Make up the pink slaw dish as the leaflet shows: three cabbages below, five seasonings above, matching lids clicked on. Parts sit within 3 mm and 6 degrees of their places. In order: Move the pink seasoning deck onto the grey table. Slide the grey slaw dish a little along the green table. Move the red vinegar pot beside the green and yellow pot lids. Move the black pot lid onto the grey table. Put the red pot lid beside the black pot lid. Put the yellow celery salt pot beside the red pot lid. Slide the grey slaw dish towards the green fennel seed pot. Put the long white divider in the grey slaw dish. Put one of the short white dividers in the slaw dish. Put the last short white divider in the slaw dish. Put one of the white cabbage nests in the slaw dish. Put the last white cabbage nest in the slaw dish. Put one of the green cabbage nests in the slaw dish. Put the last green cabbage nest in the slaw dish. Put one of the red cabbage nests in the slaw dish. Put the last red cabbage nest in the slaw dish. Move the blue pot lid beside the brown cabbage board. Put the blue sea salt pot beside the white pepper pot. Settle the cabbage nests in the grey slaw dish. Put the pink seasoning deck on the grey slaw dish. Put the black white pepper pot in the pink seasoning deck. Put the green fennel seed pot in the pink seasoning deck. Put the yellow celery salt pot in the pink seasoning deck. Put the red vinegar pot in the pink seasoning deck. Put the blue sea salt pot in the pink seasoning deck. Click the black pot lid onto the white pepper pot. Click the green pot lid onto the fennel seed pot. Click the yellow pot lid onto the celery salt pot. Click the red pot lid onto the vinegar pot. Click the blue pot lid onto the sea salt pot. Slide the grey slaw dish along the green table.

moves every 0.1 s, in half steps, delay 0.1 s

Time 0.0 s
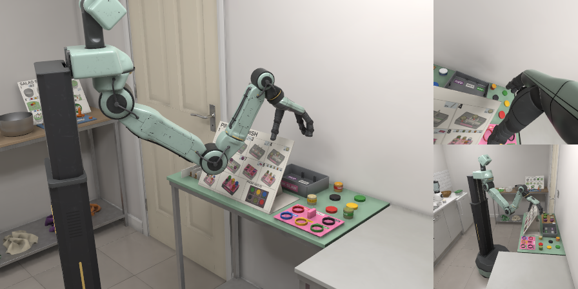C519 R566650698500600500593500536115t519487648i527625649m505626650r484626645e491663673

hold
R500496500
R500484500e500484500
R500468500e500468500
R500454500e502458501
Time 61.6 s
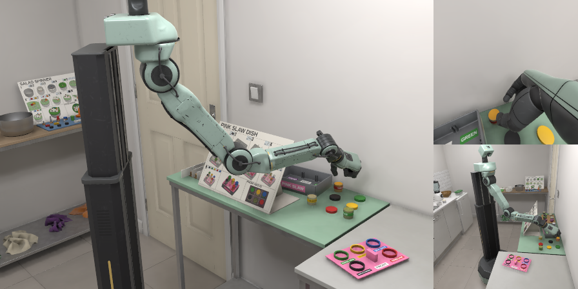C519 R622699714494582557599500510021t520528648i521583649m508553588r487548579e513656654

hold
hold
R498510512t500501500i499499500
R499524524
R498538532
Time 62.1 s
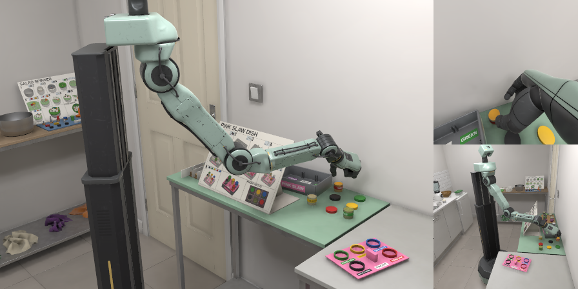C519 R622700715494582557599500510027t519524649i520589650m508552590r487549580e513656655

R497546536i500499500
R496544528
R498538514
R499534506
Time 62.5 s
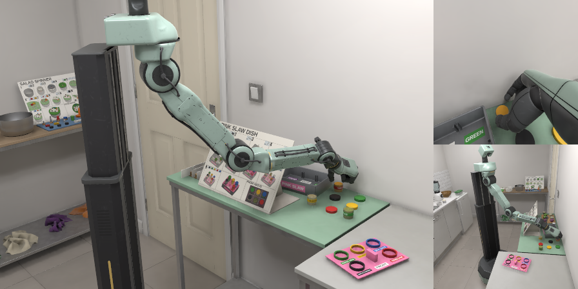C519 R622709722494582557599500511026t519525649i519588650m508552589r487549580e514654658

R500528502
R500516500
hold
hold
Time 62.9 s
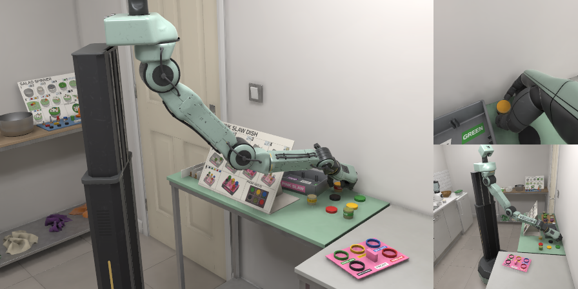C519 R622715722494582557599500511026t519525649i519588650m508552589r487549580e515653659

hold
Rt500501500i500497500
Rt500505500i500494500
hold
Rt500504500i501494500
Rt501500500i500498500
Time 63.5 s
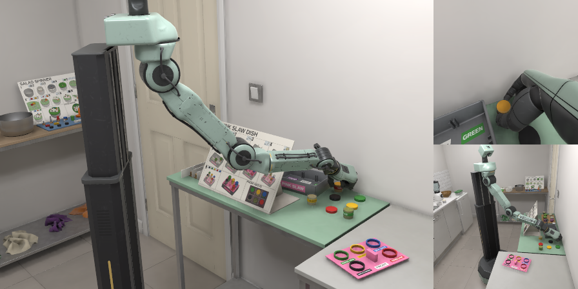C519 R622715722494582557599500510020t519529649i520583650m508552589r487549580e515653659

Rt501504499i501494499m500500499r500500499
R500498500t501507498i501492498m500500496r500500496
R500480498
R501462492500502500500t500508498i501492498m500500496r500500496
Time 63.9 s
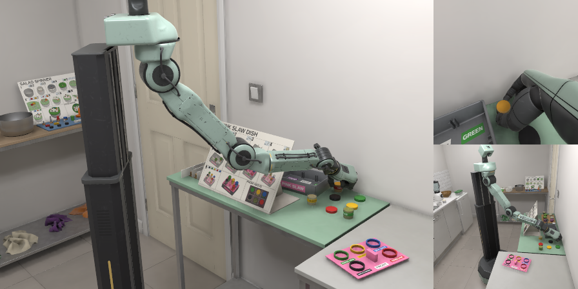C519 R622715722494582557599500510019t520529648i520582650m508552588r487549578e515653659

R506460469500512500500t500508499m500500496r500500497
R512468443500524500500m500500496r500500497
R517486430500530500500m500500496r500500497
R522502424500530500500m500500496r500501497
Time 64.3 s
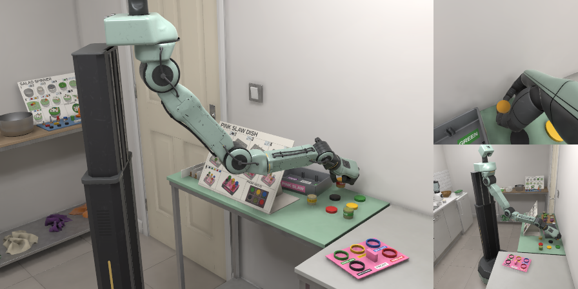C519 R624707716500582557600500500019t520529648i520581650m508552582r487549574e511657656

R528508425500532500500
R534508430500532500500m500500497r500501497
R541510437498532500500
R550510442498534500500m500501498r500501497
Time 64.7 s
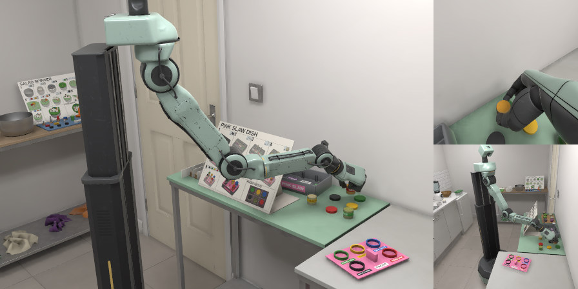C519 R630708699513582556597500476019t520529649i520581650m508552578r487550570e508660652

R556508445498534500500
R557508449498532498500
R547506462500526498500
R534504474500518500500
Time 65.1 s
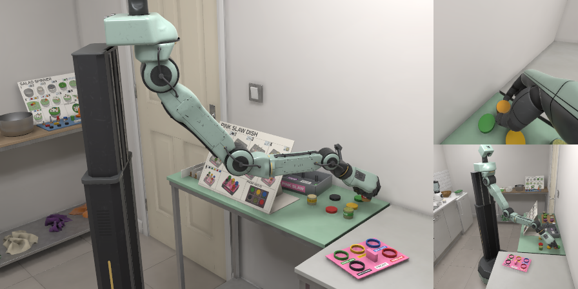C519 R642710686527582551588500453019t519529649i520581650m508553576r487551568e514655652

R516500486
R504500497
R500500500498502500500
hold
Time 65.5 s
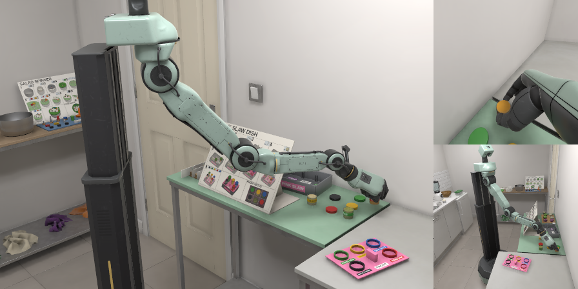C519 R647710682531582549584500446019t519529649i520581650m508553576r487551567e518652652

hold
hold
hold
R497508504
R495518505
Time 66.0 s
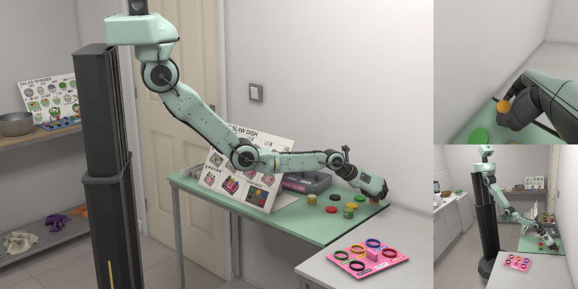C519 R647710682531582548584500446019t519529649i520581650m508553576r487551567e518652652

R497518504
R500514502
R500508500
hold
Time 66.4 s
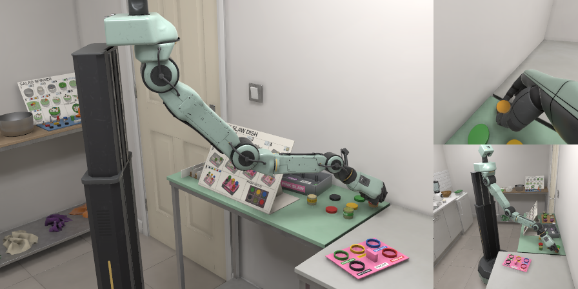C519 R646714683531582548584500446019t519529649i520581650m508553576r487551567e519651653

hold
hold
R500502500t501507499i501495499r500501500
Rt500502500i500498500
Rt500499500i500501500r500499500
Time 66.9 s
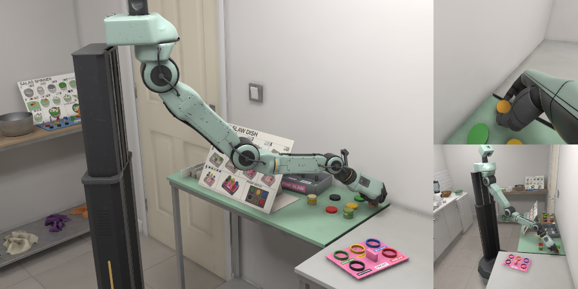C519 R646715683531582548584500446019t520529649i520581650m508553576r487551567e519651653

Rr500499500
Rt500499500
Rt500499500i500501500
Rt500497500i500503500
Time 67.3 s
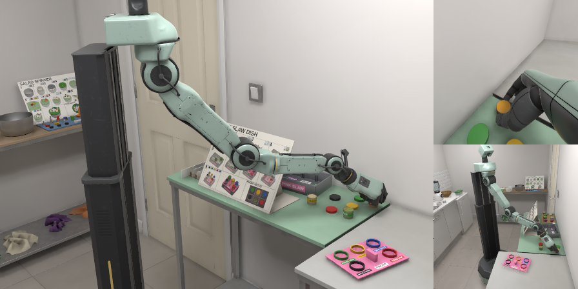C519 R646715683531582548584500446022t519528649i520583650m508553576r487550567e519651653

R500496500t500495500i499506500m500499504r500499503
R500476500t500497500m500500507r500499506
R496454501500498500500m500500507r500499506
R479444507498492500500m500500507r500499507
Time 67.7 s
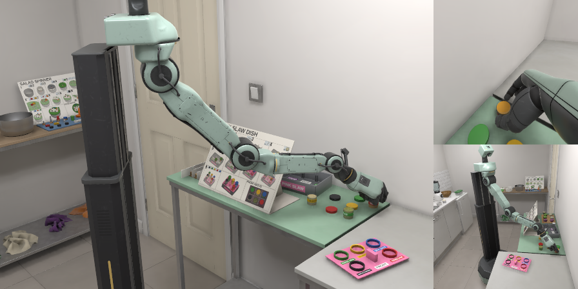C519 R646713683531582548584500446028t519524649i519588650m508553580r487549570e518652653

R462444513498486500500m500499506r500499506
R439462522496478501500
R417484531494470503500m499500503r500500503
R406500536494464503500
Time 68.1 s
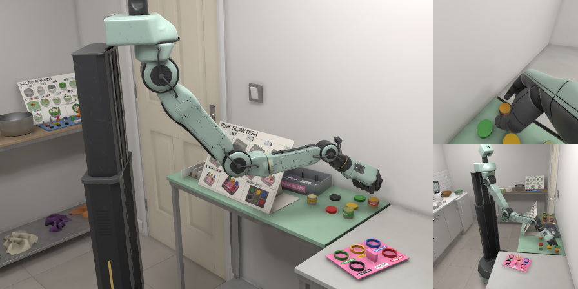C519 R638701686526583549589499455028t519524649i519589650m508552588r487548578e510658652

R406504538496462503500
R419504532496468503500
R441504522496478503500i500499500
R466504514499486504500
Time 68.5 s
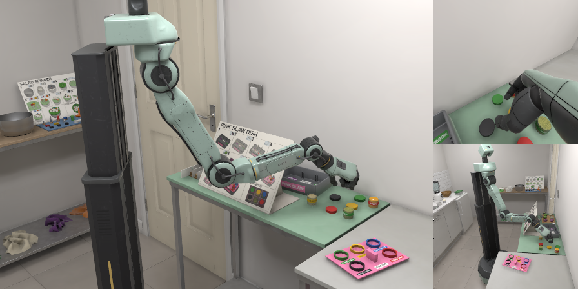C519 R617702694512586549598498478028t519524649i519589650m508552589r487548580e497666650

R487502506
hold
hold
hold
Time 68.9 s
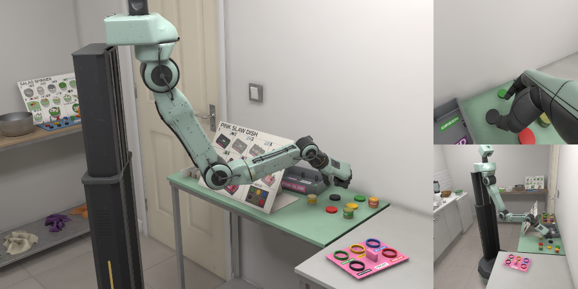C519 R613702696508586550599500484028t519524649i519589650m508552589r487548580e494667650

hold
hold
R500514512t500498500i500501500
R503528523498500500500
R504540531i500501500
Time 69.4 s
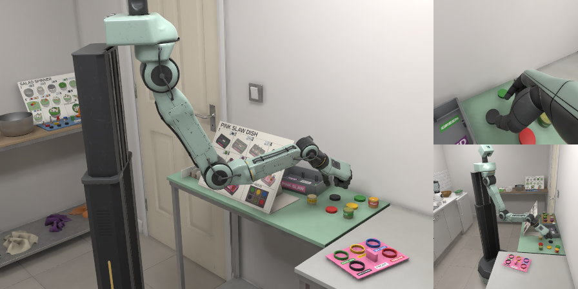C519 R613703697508586550599500484028t519523649i519589650m508552589r487548580e495667650

R505548535
R502548529
R502542514
R501536506
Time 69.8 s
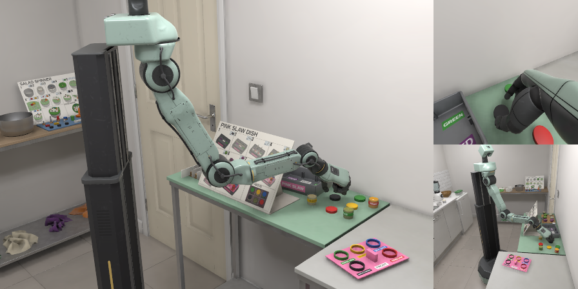C519 R614713704508587549599500484030t519522649i520590650m508552590r487548580e496666653

R500530502
R498516500
R500504500
hold
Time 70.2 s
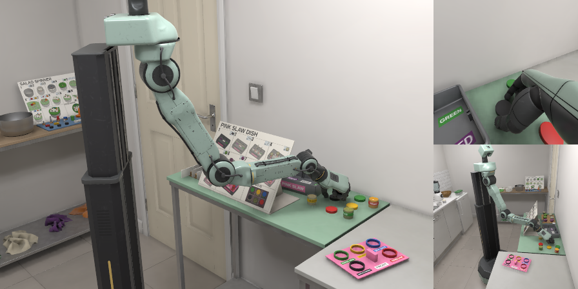C519 R614719705508587549599500484030t520522649i520590650m508552590r487548580e497666653

hold
Rt500502500i500498500
Rt500505500i500495500
Ri500494500
Rt499505500i500494500
Rt499504500i500494500
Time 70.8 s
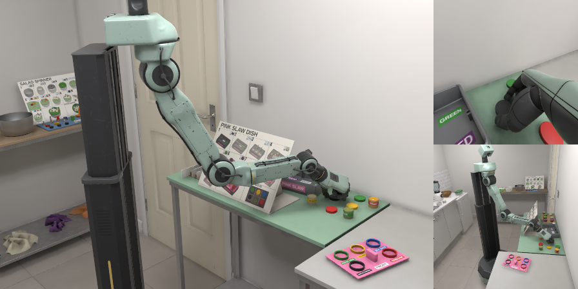C519 R614719705508587549599500484025t520525649i520586650m508552589r487548580e497666653

Rt499503499i500496499m500500499r500500499
R500500500t499505499i500495499m500500496r500500497
R500480498r500500496
R505458491500502500500t500506499m500500496
R525454465500508500500i501495499m500500497r500500497
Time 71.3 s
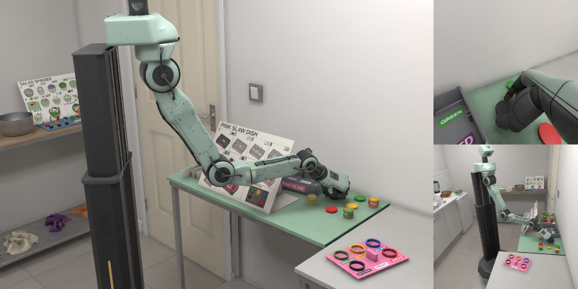C519 R614716704508587549599500484024t519526649i520585650m508552586r487548576e496666653

R545466437500516500500m500500497r500501497
R557484421500520500500
R561496417500522500500
R561500417500522500500
